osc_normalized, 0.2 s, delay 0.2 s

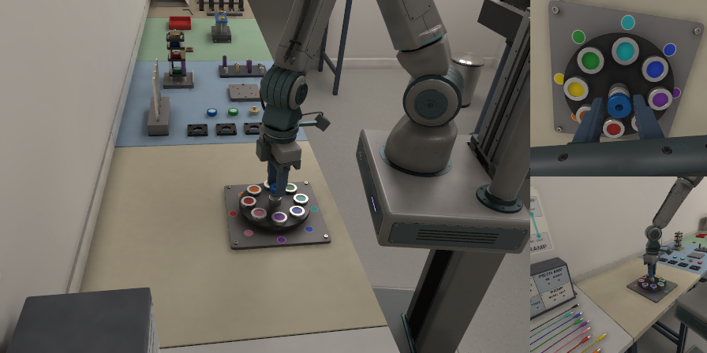R 385 124 930, 0 0 -100, -39 92 0, 34. Base. Camera 414 880 1490, 0 -81 -58, -100 -3 5

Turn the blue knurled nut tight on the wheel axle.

[0.002, -0.001, 0.006, -0.001, 0.000, 0.010, 1.00, 0.000, 0.000, 0.000]
